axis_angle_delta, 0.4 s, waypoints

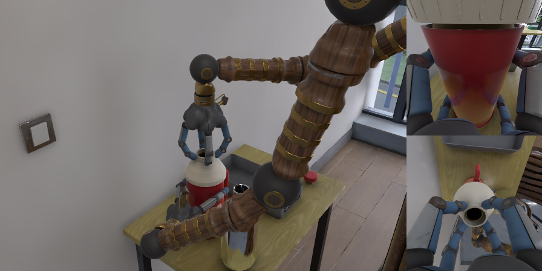R 535 300 306, 0 0 -100, -95 32 0, 52, tips 0 -35 177, 37 -1 178, 1 36 178, -34 0 177. L 534 301 111, 51 -84 -18, -54 -48 69, 165, tips 0 93 180, 90 -5 180, 6 -91 180, -88 6 180. Base. Camera -392 788 981, 77 -40 -50, -47 -88 -1

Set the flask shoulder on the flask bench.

right position: 0.0 0.0 2.0; gripper: 3.7; thumb: 0.0 3.0 -1.7; index: -4.2 0.2 -2.6; middle: 0.0 -4.3 -2.8; ring: 3.9 0.0 -2.4
left position: 0.1 0.0 -0.1; rotation: -0.94 -0.29 -0.15 0.6; gripper: 15.0; thumb: 0.4 -3.3 0.1; index: -5.2 3.2 -0.8; middle: -3.3 5.3 -0.7; ring: 4.9 -3.3 -0.8
base: 0.0 0.0 0.0
